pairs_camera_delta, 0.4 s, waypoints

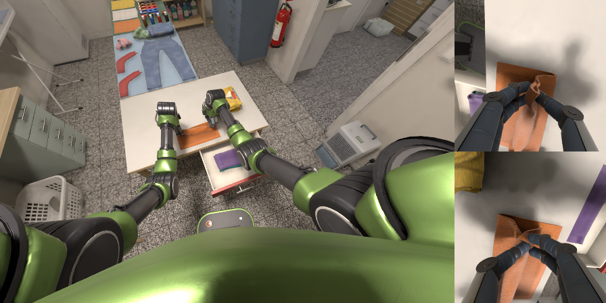R -96 -166 939, 2 60 80, 66 59 -46, 0, tips 0 -9 144, 12 4 146, -12 4 145. L -284 -110 911, 9 58 81, -43 -71 55, 0, tips 0 9 145, 12 -7 147, -12 -7 147. Base. Head -9 63. Camera 1634, 0 -45 -89

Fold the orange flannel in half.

R: position x=+1 y=+2 z=-1 rotation rx=-1.0 ry=+0.5 rz=-0.2 thumb thumb_x=+0 thumb_y=+24 thumb_z=-15 index index_x=+0 index_y=-21 index_z=-11 middle middle_x=+0 middle_y=-17 middle_z=-9 | L: position x=+0 y=+2 z=+0 rotation rx=-0.2 ry=+0.0 rz=+0.0 thumb thumb_x=+0 thumb_y=-29 thumb_z=-17 index index_x=+0 index_y=+23 index_z=-13 middle middle_x=+0 middle_y=+23 middle_z=-13 | base forward=+0 left=+0 turn_left=+0.0
